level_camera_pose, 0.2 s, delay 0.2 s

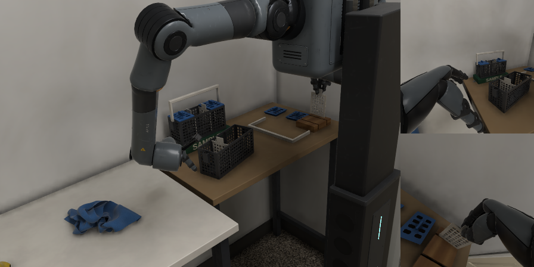R 469 582 1587, 0 100 -1, 80 1 60, 0, tips 17 39 123, 24 52 125, 6 52 124, -13 41 65. L -113 563 1046, 32 76 56, 58 31 -76, 96, tips 17 13 122, 29 -106 123, 6 -107 125, -18 -107 121. Camera 741, -4 42 91, 100 10 0
R617646647500600499580501560000t500500500i500500500m500500500r500500500 L472641512532576556558531424096t500500500i500500500m500500500r500500500

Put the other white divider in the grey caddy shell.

R617643647500600499580501560000t506537478i498478489m500481488r500500496
